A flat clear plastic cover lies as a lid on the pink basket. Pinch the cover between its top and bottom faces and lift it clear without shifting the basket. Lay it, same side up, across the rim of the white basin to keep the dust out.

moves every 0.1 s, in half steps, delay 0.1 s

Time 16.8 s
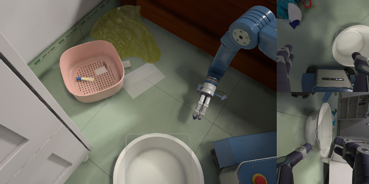C564 R571712328459531414486405472050t500466645i512533646m488533646e596614365 L511651197500600500486500599126t500575645i512426647m488426647e588560198

hold
R502490501
hold
hold
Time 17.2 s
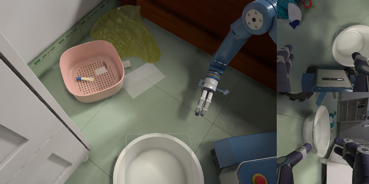C564 R571709329460531414487405472050t500466645i512533646m488533646e601611369 L511651197500600500486500599126t500575645i512426647m488426647e588560198

hold
hold
hold
hold
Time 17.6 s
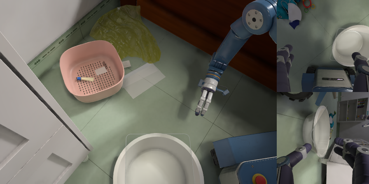C564 R571709329460531413487405472050t500466645i512533646m488533646e601611368 L511651197500600500486500599126t500575645i512426647m488426647e588560198

hold
hold
hold
hold
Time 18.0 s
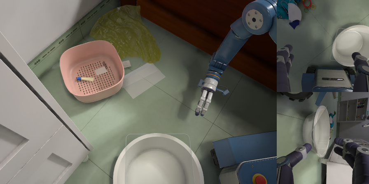C564 R571709329460531413487405472050t500466645i512533646m488533646e601611368 L511651197500600500486500599126t500575645i512426647m488426647e588560198

hold
hold
hold
hold
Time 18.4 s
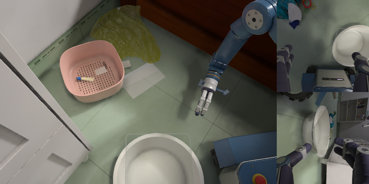C564 R571709329460531413487405472050t500466645i512533646m488533646e601611368 L511651197500600500486500599126t500575645i512426647m488426647e588560198

done
